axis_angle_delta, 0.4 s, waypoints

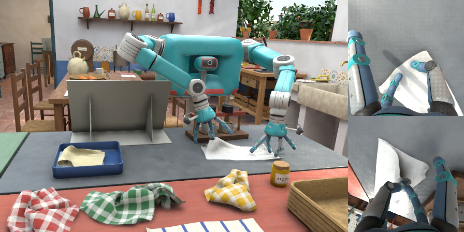R 459 -111 57, 21 33 -92, -83 55 0, 0, tips 0 -7 123, 75 0 122, 0 6 122, -75 0 122. L 563 111 13, 0 1 -100, 100 -8 0, 27, tips 0 21 123, 96 0 108, 0 -20 123, -96 0 108. Base. Camera 1489 -644 452, -91 32 -26, 32 95 4

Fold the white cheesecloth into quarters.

right position: -1.3 -0.7 -0.6; rotation: -0.45 0.35 0.82 13.6; thumb: 0.0 2.8 -2.3; index: 0.1 0.0 0.0; middle: 0.0 -3.7 -3.7; ring: 0.1 0.0 0.0
left position: 0.0 0.1 -0.3; gripper: 3.1; thumb: 0.0 0.1 0.0; index: 0.0 0.0 0.0; middle: 0.0 -0.2 0.1; ring: 0.1 0.0 0.0
base: 0.0 0.0 0.0
